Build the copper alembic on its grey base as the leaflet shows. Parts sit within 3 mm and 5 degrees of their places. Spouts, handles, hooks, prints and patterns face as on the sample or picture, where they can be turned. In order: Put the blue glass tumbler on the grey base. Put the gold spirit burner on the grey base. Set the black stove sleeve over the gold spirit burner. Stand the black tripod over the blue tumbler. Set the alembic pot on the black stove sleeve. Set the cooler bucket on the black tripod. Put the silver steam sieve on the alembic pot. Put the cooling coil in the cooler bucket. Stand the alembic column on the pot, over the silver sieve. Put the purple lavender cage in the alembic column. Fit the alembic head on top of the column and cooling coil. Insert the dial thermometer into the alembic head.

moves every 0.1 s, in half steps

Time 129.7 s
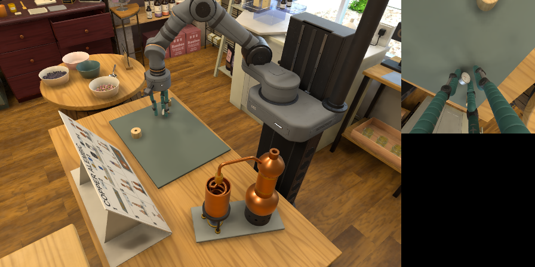C542 R460692501500600499407500464037e503578505

hold
hold
hold
hold
hold
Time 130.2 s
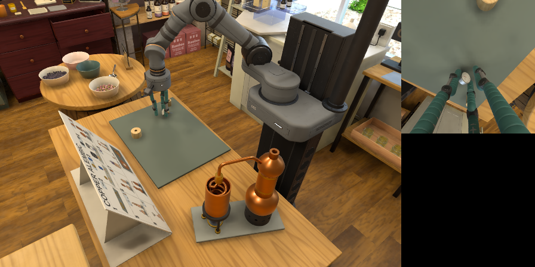C542 R460692501500600500407500464036e503578505

hold
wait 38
R501490498
R505474495500498500500e519490501
R515456479496492499500
R532442456489484497500
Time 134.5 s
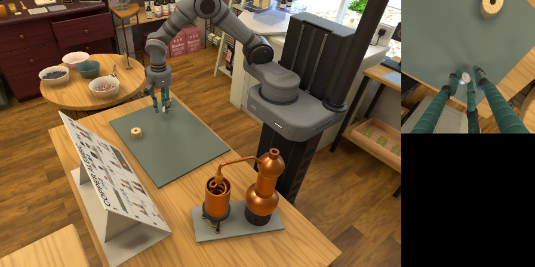C542 R462685498500600497408499460036e507576505

R545438435484478494500
R553440424480474495500
R557442419478474495500
R559444418478472495500
R560446414476472496500
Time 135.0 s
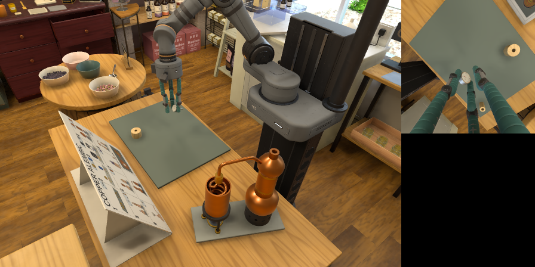C542 R476669478505598480420492440036e519565503

R560450414476472496500
R561450416477472498500
R560448414475472500500
R560448414473472501500
R560448414473474501500
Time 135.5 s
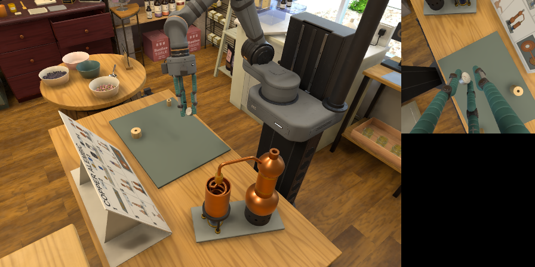C542 R492655455512592462438477425036e530559501

R559448416474474503500
R560448414474474505500
R561448416474474505500
R561448416472476505500
R559448416473476507500
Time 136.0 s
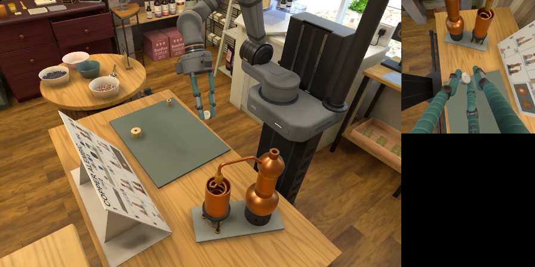C542 R508642432517582445458456421036e540555500

R559448416473476509500
R561448416473478509500
R559448416471480510500
R559446416471480510500
R559446416472480511500
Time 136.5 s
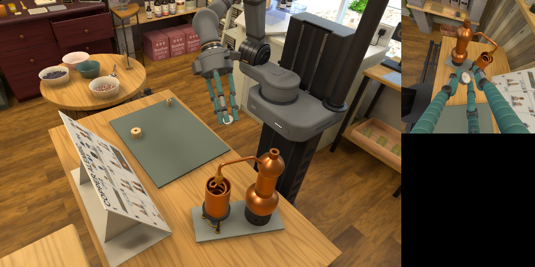C542 R524627409522569431479434428036e545553499

R559446416470480512500
R559448416471482514500
R559448416471484514500e508504483
R561450416471484514500
R561454418469484514500
